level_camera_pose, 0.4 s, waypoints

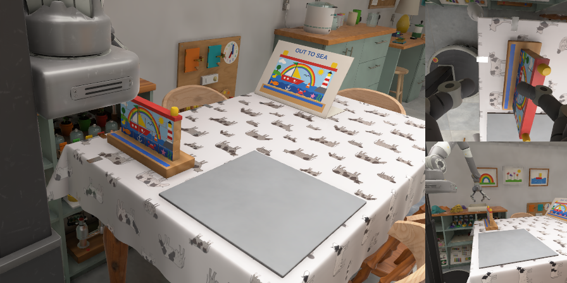R -330 335 1156, 2 100 2, 69 -3 73, 60, tips 0 -43 167, 30 125 157, 0 41 169, -30 125 157. Base. Camera 612, 3 43 90, 100 -8 0
R417584539502600502569497573060t500500500i500500500m500500500r500500500 B500500500

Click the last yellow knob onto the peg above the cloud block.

done
